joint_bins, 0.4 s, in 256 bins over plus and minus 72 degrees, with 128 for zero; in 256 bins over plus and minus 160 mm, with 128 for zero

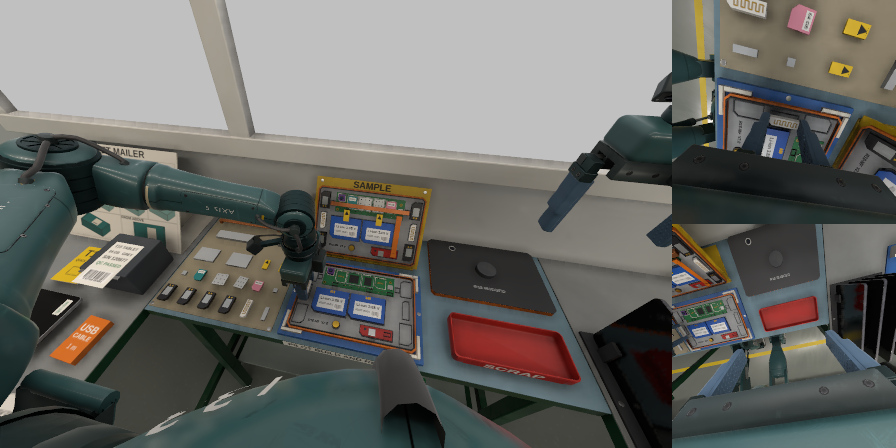R joints 119 59 -95 112 -68 103 -125, 386 -255 1058, 0 0 -100, 0 -100 0, 110. L joints 88 40 -109 113 -99 73 -15, 394 145 792, 0 1 -100, 100 0 0, 39. Torso joints 333. Base. Head 12 43. Camera 110 17 1266, 71 15 -69, 21 -98 0

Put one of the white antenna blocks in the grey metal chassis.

128 128 128 128 128 128 128 255 127 128 128 128 127 127 128 82 128 128 128 128 128 128
